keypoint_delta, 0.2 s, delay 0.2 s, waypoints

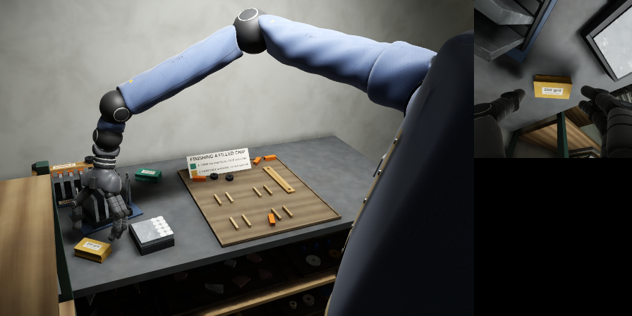R -362 728 921, -11 93 -36, 96 0 -29, 102, tips 0 -63 177, 15 61 178, -15 61 178. Camera 1654, 3 46 89, 100 -5 0

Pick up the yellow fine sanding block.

R498518494495499502504499499t500499500m500500500
